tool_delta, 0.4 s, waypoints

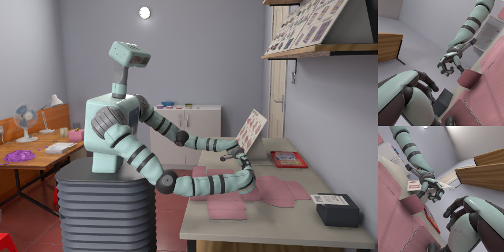R 263 503 1237, 35 74 58, 18 -66 73, 32, tips 13 8 91, 13 70 91, 5 36 62. L 270 503 1357, 28 74 -62, -10 66 75, 33, tips 13 -8 91, 13 -70 91, 5 -37 63. Base. Camera 573, 0 20 98, 100 2 0

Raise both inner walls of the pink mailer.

R509459420531507490499t500501500m500500500 L509541421469507509499t500499500m500500500 B500500500
